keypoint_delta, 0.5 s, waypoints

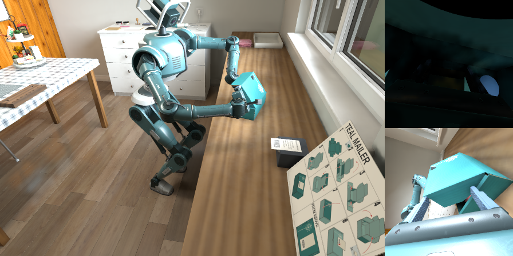R 241 565 1117, 29 19 94, 39 87 -30, 100. L 344 673 1232, 67 65 -37, -48 0 -88, 80. Base. Camera 694, -2 56 83, 100 4 0

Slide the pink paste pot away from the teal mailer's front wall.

R501504499503505499498497501 L492495504500496492508496505 B500500500
